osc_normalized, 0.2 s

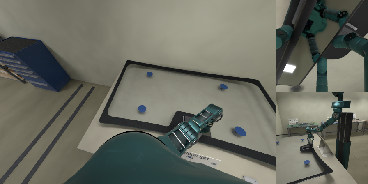R 269 -477 160, 18 -8 -98, 91 -36 20, 57, tips 0 -57 152, 23 13 148, -23 13 148. Base. Camera 104 -9 900, 60 -7 -79, -12 -99 0

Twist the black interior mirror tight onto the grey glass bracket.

[0.003, 0.001, -0.039, 0.000, 0.000, 0.000, 0.43, 0.000, 0.000, 0.000, 0.000, 0.000, 0.000, 0.000, 0.000, 0.000, 0.000, 0.000, 0.000]
